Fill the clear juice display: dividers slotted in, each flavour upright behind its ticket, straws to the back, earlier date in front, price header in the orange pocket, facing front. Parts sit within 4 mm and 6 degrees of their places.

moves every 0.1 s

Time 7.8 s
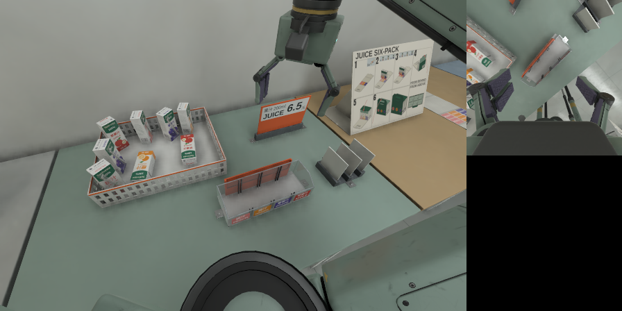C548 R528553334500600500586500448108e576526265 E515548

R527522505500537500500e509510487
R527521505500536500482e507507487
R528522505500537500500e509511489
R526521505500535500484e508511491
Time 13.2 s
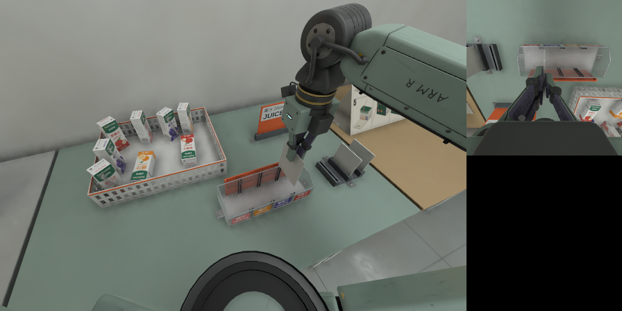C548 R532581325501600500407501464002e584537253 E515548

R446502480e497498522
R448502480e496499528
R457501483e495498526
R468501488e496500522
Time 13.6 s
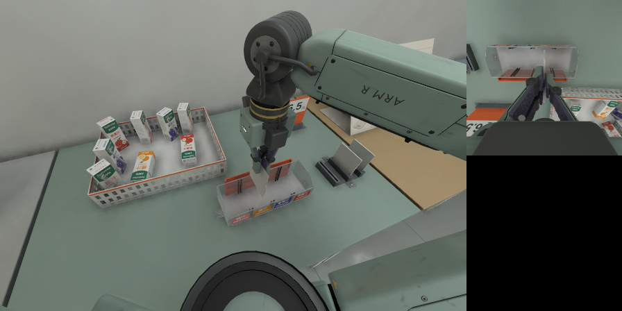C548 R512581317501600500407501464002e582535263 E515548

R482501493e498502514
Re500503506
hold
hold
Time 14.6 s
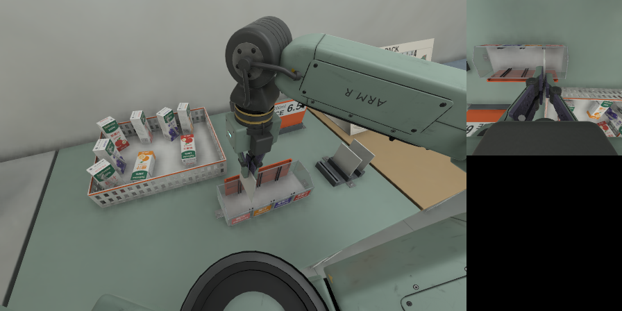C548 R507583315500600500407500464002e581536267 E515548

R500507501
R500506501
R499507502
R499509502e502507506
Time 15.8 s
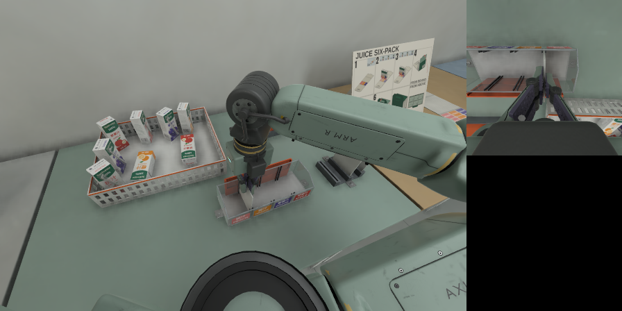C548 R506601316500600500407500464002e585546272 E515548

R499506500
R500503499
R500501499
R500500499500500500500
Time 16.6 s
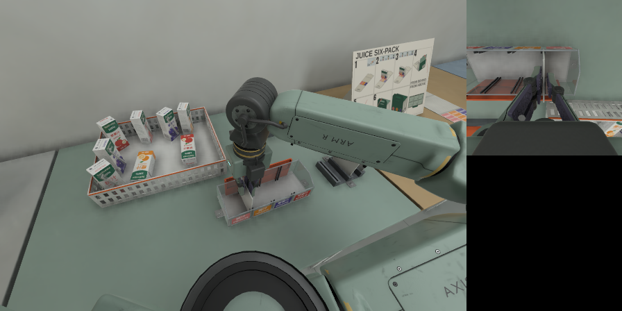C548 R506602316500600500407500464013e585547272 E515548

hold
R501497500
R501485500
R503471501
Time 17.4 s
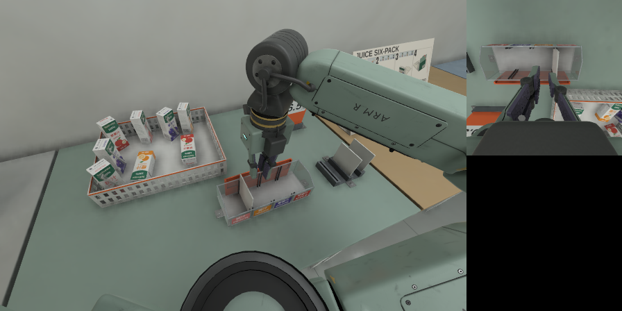C548 R516586320500600501407500464017e586545266 E515548

R555501521e507507474
R556504521e505503475
R556505521e502498478
R557506522500500500504e500497482
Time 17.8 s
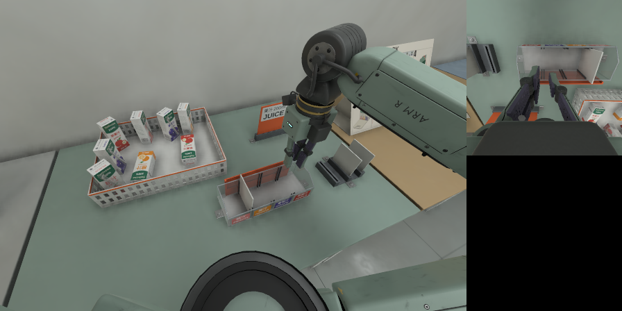C548 R539587328499600500407499464017e588548256 E515548

R556506521e500499489
R555506521501500499505e502506497
R556506521e503510502
R557507521
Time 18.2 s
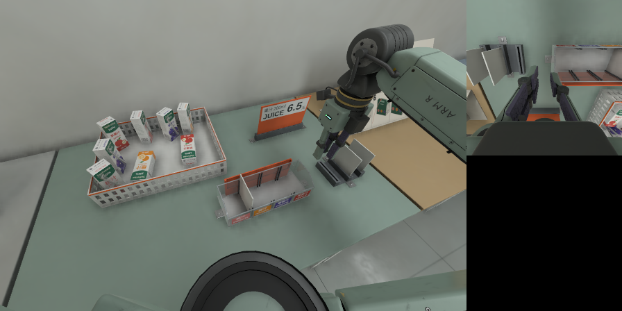C548 R558588336499600500407499464022e589550253 E515548

R557506521500500499500
R553505520e497492508
R545505517e496489508
R533503512501500498503
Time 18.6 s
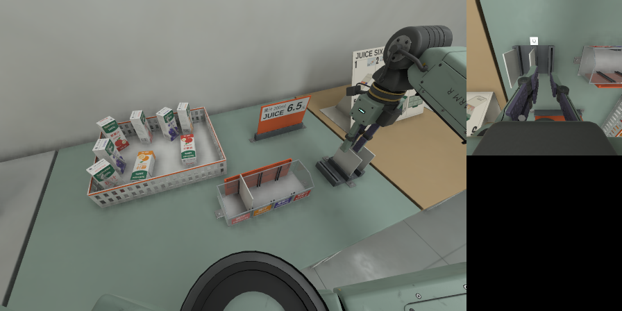C548 R582591345499600500407499464022e588549257 E515548

R518503507
R507502503
hold
hold
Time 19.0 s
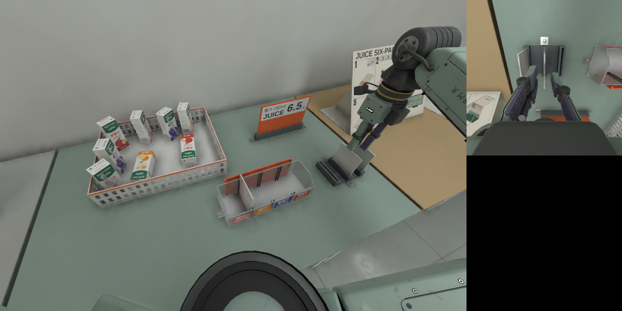C548 R587591347500600500407500464025e588549258 E515548

R500500500500500500500
hold
hold
R499508501
R499515502500500500496
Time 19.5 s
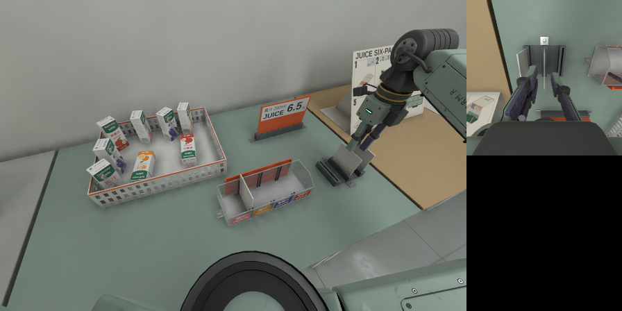C548 R587593347500600500407500464025e589549258 E515548

R499520501
R500519501500500500493
R500517500
R500515500
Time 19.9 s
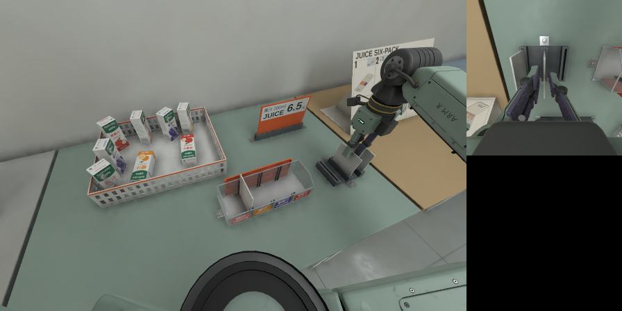C548 R587601347500600500407500464018e590553258 E515548

R500509500
hold
hold
R500500500500500500482
hold
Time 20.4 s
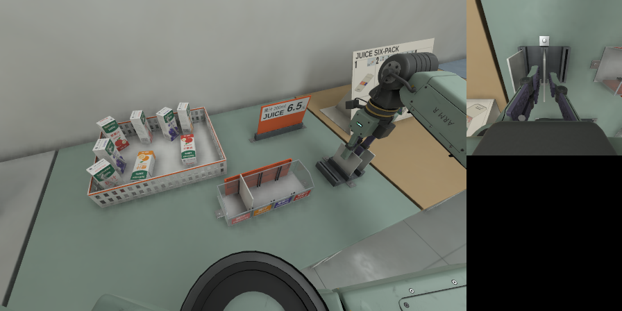C548 R587602347500600500407500464016e590554258 E515548

hold
hold
hold
hold
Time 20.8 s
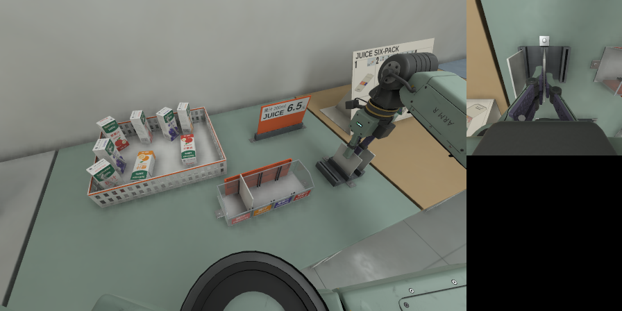C548 R587602347500600500407500464002e590554258 E515548

hold
hold
R500487500
R500475499
R498465499
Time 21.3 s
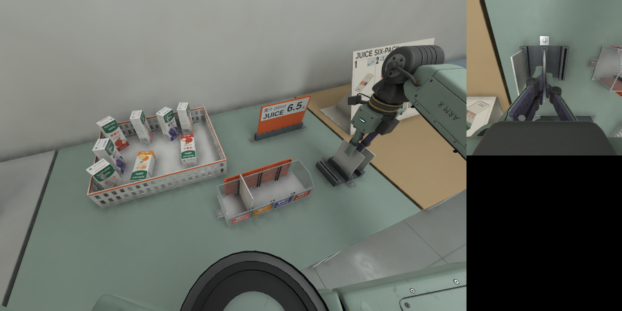C548 R587599347500600500407500464002e589552258 E515548

R494463498
R485464495
R474468490
R462479485
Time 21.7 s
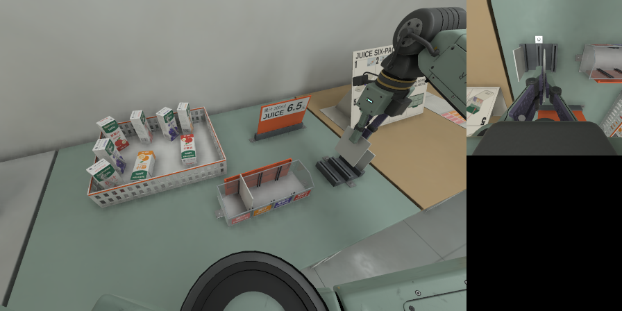C548 R581583345500600501407500464002e587544257 E515548

R454490482
R451498481
R449500480
R449502480
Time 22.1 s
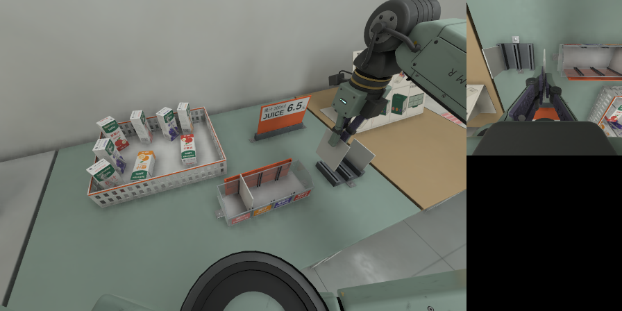C548 R561580337501600501407501464002e586540252 E515548

R448502480
R449502480
R448502480
R448502480e499498509
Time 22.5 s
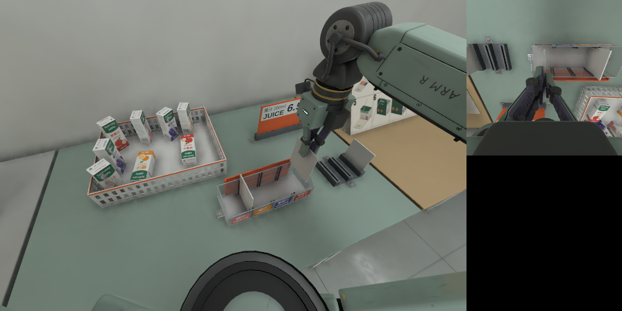C548 R540581329501600501407501464002e584536251 E515548

R449502480e501504516
R459502484e500502515
R470502488
R483500494
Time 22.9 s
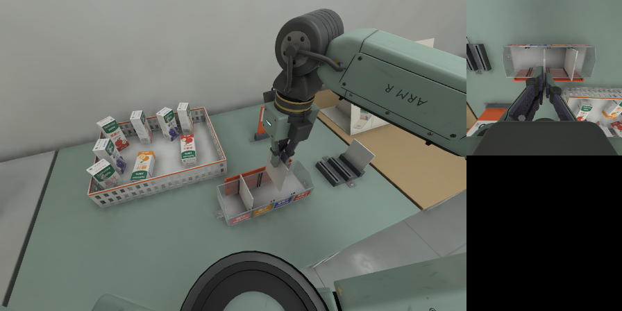C548 R523582322501600501407501464002e583536256 E515548

R494500498
hold
hold
hold
hold
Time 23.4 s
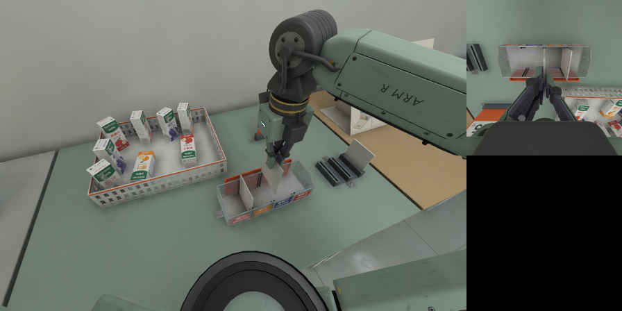C548 R522582321500600500407500464002e583536257 E515548

hold
R499504500
R499508500
R499508501
R500507501
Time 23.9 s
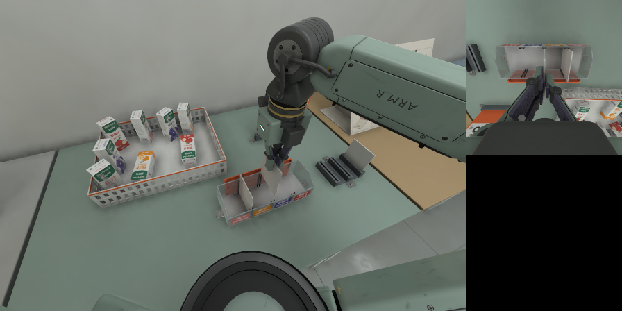C548 R521584321500600500407500464002e583537257 E515548

R499506501
R499506502
R499509502
R499513501
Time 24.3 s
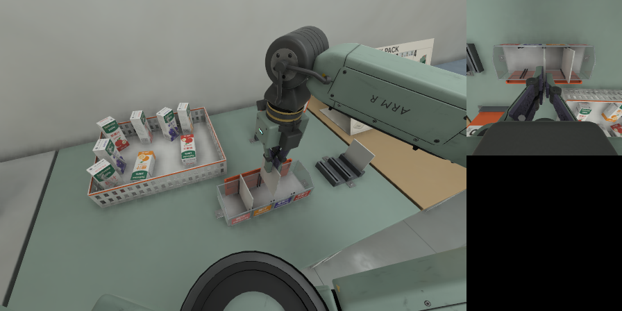C548 R521587322500600500407500464002e584537258 E515548

R500515501
R500517501e506516506
R500521500e510527509
R500524500e508525508
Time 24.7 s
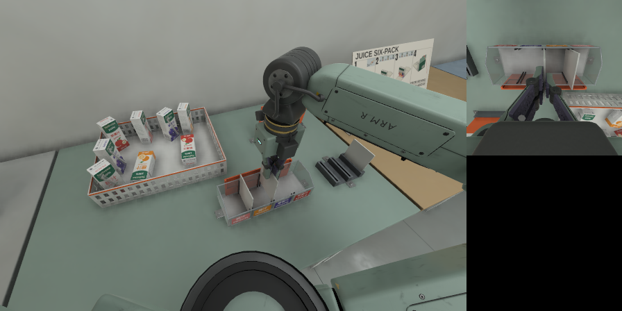C548 R521594322500600500407500464002e586543260 E515548

R500522500
R500517500
R500511500
R500507500
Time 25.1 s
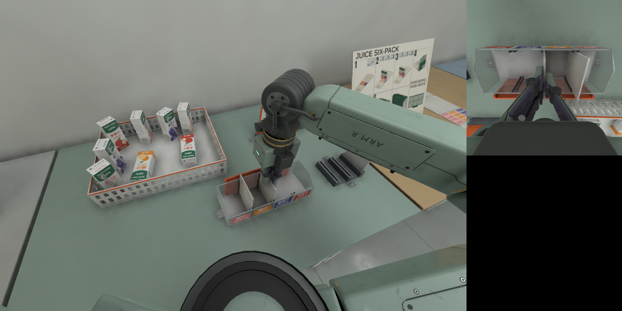C548 R521602322500600500407500464002e588548261 E515548

R500503500
hold
hold
R500501500500499500510
R500501500500500500508
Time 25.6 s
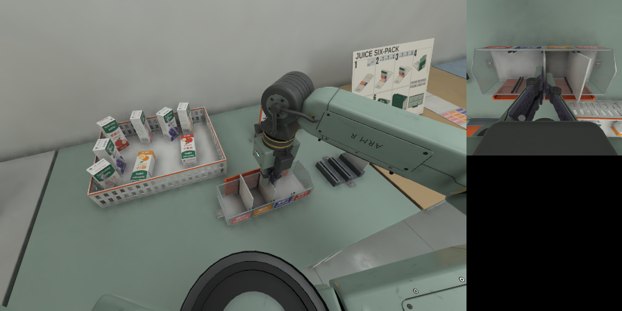C548 R521602322500600500407500464002e588548261 E515548

hold
R500500500500500500500
hold
hold
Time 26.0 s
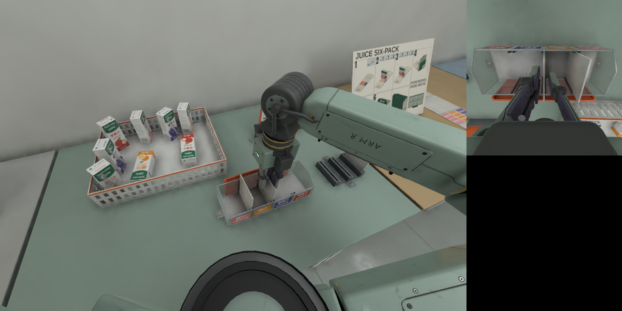C548 R521603322500600500407500464016e588548261 E515548

R500492500
R500479500
R504465502
R511456504
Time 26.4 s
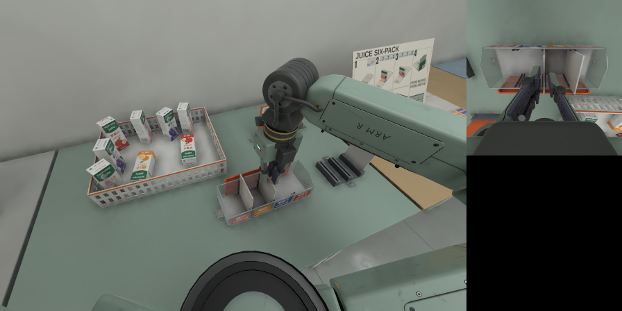C548 R521597322500600500407500464014e587545260 E515548

R525463509
R540483515499500500503
R552498520
R555505521
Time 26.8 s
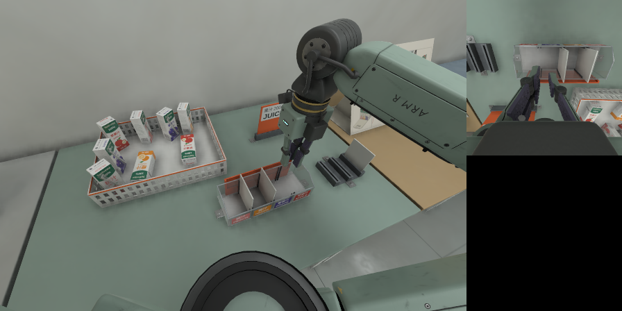C548 R536585328500600500407499464017e587546257 E515548

R556506521e503505489
R555506520e500497490
R557505521501500499503e500499495
R555505521e502506501
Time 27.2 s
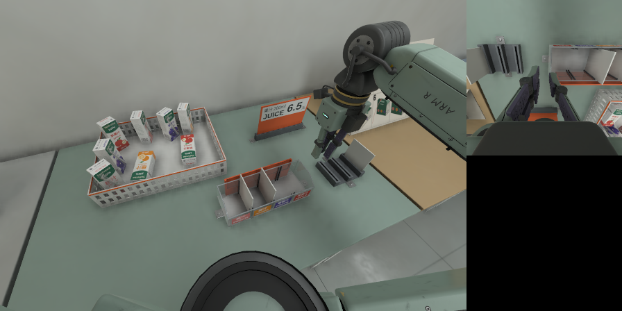C548 R559587336499600500407499464020e588548254 E515548

R555506521e502507506
R556506521
R556506521500500499503
R555506521
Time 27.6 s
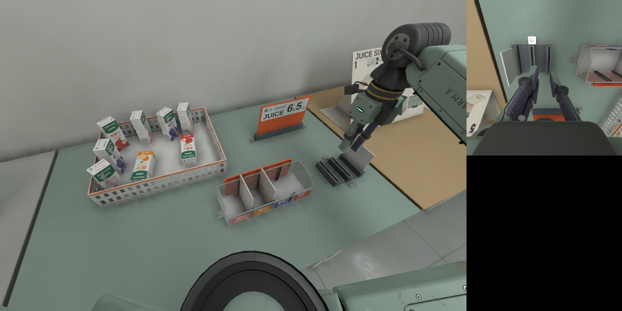C548 R582590345499600500407499464023e589551258 E515548

R549506519
R539505515
R525503510
R512501505
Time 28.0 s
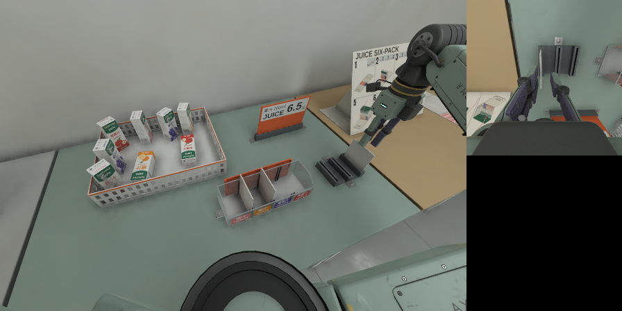C548 R598591351499600499407499464023e588552264 E515548

hold
hold
hold
hold
hold
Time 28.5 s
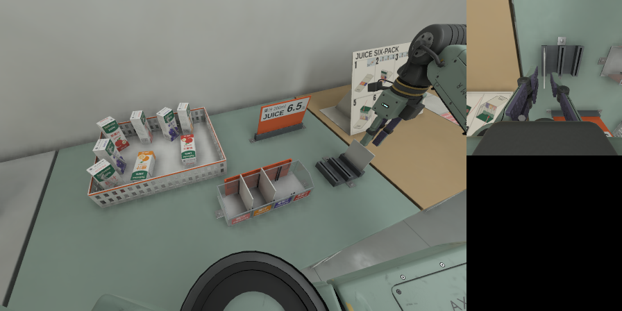C548 R599591351500600500407500464023e588552264 E515548

hold
R499508501
R499516501500501500497
R500521500
R500519500500500500496
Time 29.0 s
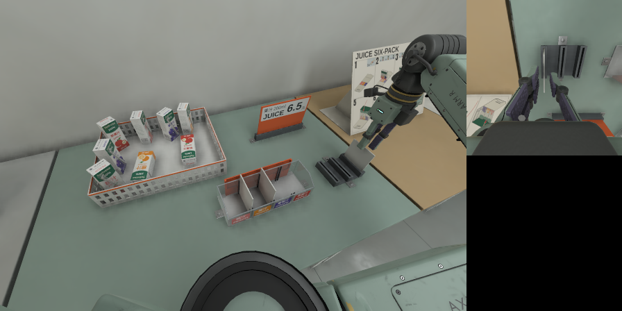C548 R598597351500600500406500465020e589555264 E515548

R500517500
R499514500
R500508500
R500503500
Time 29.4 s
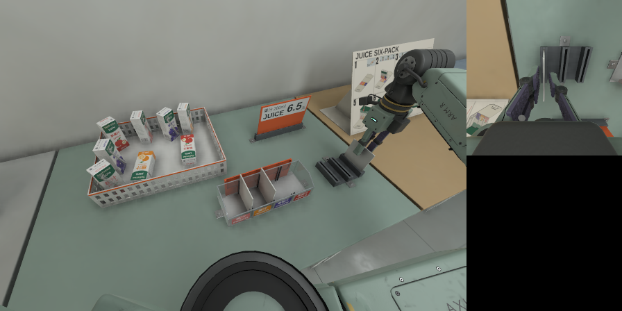C548 R598602351500600500407500464018e590557263 E515548

hold
R500500500500500500482
hold
hold
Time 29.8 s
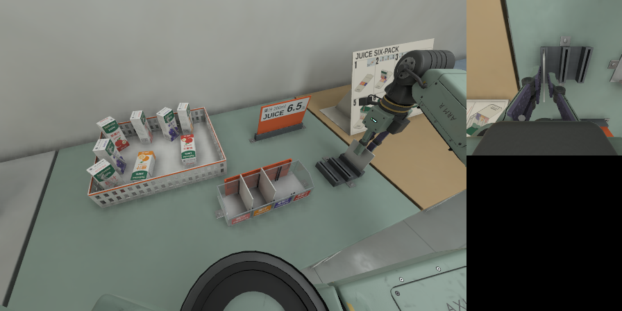C548 R598602352500600500407500464009e590558263 E515548

hold
hold
hold
hold
hold
